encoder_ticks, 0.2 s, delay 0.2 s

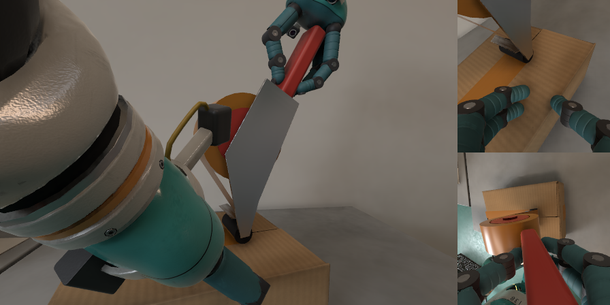R joints 104 96 -61 108 -54 88 -35, 424 -269 317, 6 38 -92, -20 -90 -38, 15, tips 0 -17 144, 12 15 147, -12 16 147. L joints 101 33 -86 132 -149 70 -28, 369 -126 123, 48 -57 -67, -87 -42 -26, 26, tips 0 27 145, 12 -12 145, -12 -18 147. Torso joints 441. Base. Camera 184 -43 245, 88 -47 -9, -47 -88 0
3234,3140,1357,3278,1434,3044,1647,15,0,-17,144,12,15,147,-12,16,147,3194,2424,1075,3545,351,2849,1734,26,0,27,145,12,-12,145,-12,-18,147,441,0,0,2048

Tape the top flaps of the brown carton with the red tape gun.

3175,3233,1358,3226,1477,3066,1501,0,0,13,129,12,-9,135,-12,-12,132,3189,2425,1070,3538,356,2847,1735,11,0,21,145,12,-12,145,-12,-11,146,441,0,0,2048
